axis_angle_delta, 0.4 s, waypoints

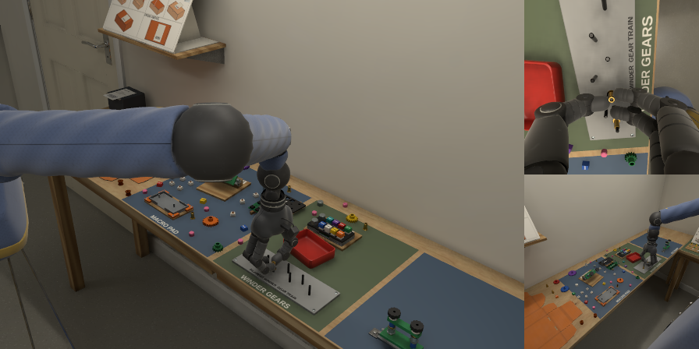R 712 -333 825, 0 0 -100, -98 -21 0, 1, tips 0 -14 159, 15 11 160, -15 9 159. Base. Camera 224 -1321 1699, 37 79 -49, 91 -42 1

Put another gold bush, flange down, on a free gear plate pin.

position: 0.0 0.0 -1.1; rotation: 0.24 -0.95 -0.20 0.1; gripper: 0.0; thumb: 0.0 0.2 -0.1; index: 0.0 -0.3 -0.2; middle: 0.0 0.0 0.0
base: 0.0 0.0 0.0
